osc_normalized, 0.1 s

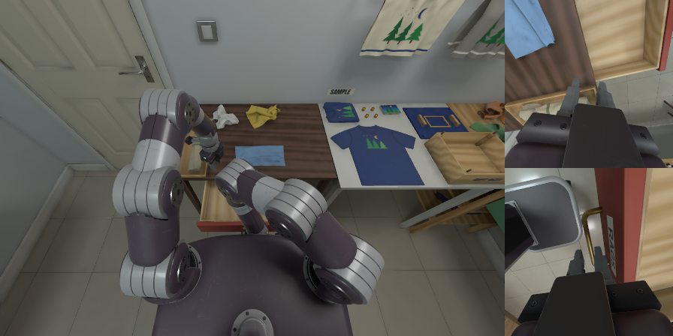R 229 -14 716, 11 0 -99, 99 -1 11, 21. L 496 162 904, 1 0 -100, -91 43 -1, 32. Base. Head 0 57. Camera 12 1 1627, 54 0 -84, 0 -100 0

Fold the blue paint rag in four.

[-0.003, -0.012, 0.066, 0.000, 0.036, 0.001, 0.55, 0.000, 0.000, 0.000, 0.000, 0.000, 0.000, 0.32, 0.000, 0.000, 0.000, 0.000, 0.000]
